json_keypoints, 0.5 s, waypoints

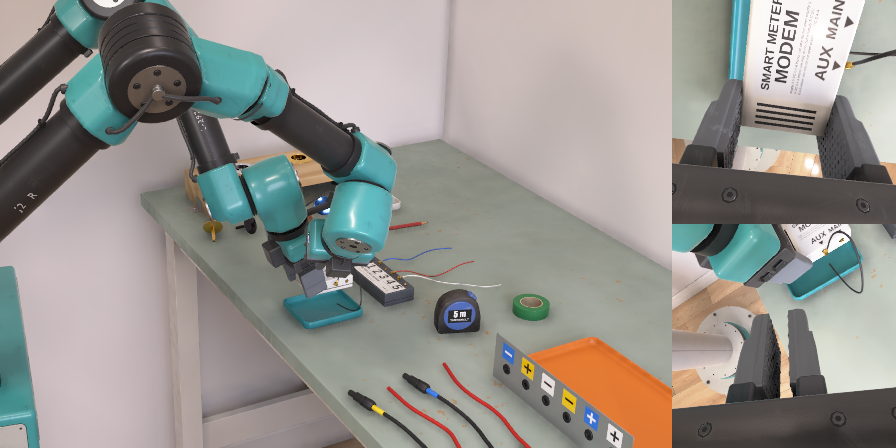R 602 -166 171, 1 75 -66, 98 -15 -15, 10. L 606 -42 70, 31 7 -95, 17 -98 -1, 54. Camera 128 -1616 929, 29 86 -42, 95 -31 2
{"right": {"points": [601.0, -256.8, 250.1, 587.6, -164.2, 173.4, 617.3, -168.7, 168.9]}, "left": {"points": [569.4, -49.6, 184.2, 612.8, -78.1, 69.8, 599.9, -4.9, 70.8]}}

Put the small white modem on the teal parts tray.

{"right": {"points": [601.0, -256.7, 250.0, 587.5, -164.1, 173.3, 617.2, -168.5, 168.8]}, "left": {"points": [569.8, -50.0, 178.4, 611.7, -73.4, 63.8, 600.4, -10.0, 64.8]}}
